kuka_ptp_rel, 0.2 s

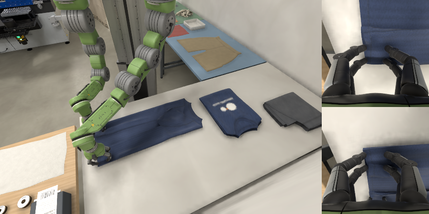R joints -3 -17 24 100 127 138 16, 390 -181 22, 0 0 -100, -43 90 0, 39, tips 19 -28 147, 18 28 147, -18 28 147, -18 -28 146. L joints -31 39 20 23 30 -98 -4, 567 -94 20, 0 0 -100, -43 90 0, 40, tips 19 28 147, 18 -28 147, -18 -27 147, -18 28 147. Torso joints 753. Base. Camera 821 261 817, -63 -6 -78, -8 100 -1

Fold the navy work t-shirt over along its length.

R: PTP_REL {A1 0.08, A2 0.08, A3 -0.28, A4 -0.05, A5 0.33, A6 -0.45, A7 0.25}
R: GRIP(39.1)
L: PTP_REL {A1 0.05, A2 0.21, A3 -0.42, A4 -0.09, A5 -0.16, A6 0.39, A7 -0.22}
L: GRIP(40.0)
